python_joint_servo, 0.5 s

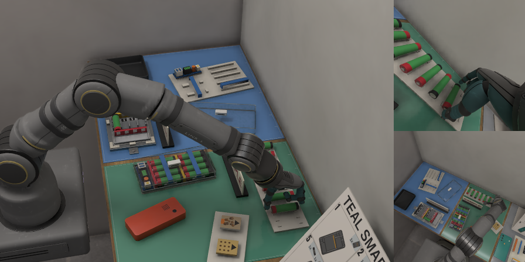R joints 15 38 -2 84 28 24 -38, 615 -118 31, 0 0 -100, 100 0 0, 47, tips 13 -1 104, 13 80 106, 5 37 62. Torso joints 472. Base. Camera 223 -973 1043, 16 74 -66, 98 -21 1
arm.servo_j([0.267, 0.670, -0.027, 1.468, 0.483, 0.421, -0.671])
arm.gripper.move(0.047)
arm.move_thumb(0.013, -0.001, 0.104)
arm.move_index(0.013, 0.080, 0.106)
arm.move_middle(0.005, 0.037, 0.062)
torso.move(0.472)
base.move(0.000, 0.000, 0.000)

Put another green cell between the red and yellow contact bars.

arm.servo_j([0.271, 0.678, -0.021, 1.472, 0.486, 0.409, -0.677])
arm.gripper.move(0.024)
arm.move_thumb(0.013, 0.010, 0.105)
arm.move_index(0.013, 0.071, 0.106)
arm.move_middle(0.005, 0.037, 0.059)
